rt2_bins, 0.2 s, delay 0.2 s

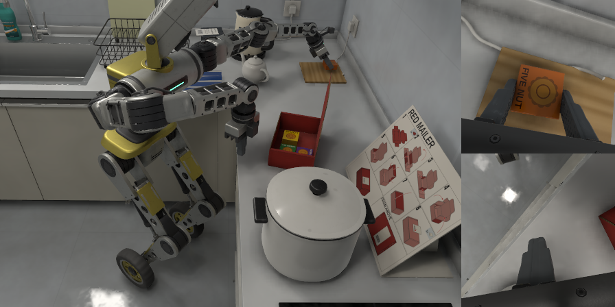R 388 -24 139, 0 -1 -100, 0 100 -1, 0. L 286 866 40, 46 39 -80, 64 -77 0, 55. Base. Camera 882 -796 896, -43 63 -64, 81 58 2

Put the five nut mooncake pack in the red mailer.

0 128 128 128 128 128 128 254 131 114 138 130 129 127 131 128 128 128
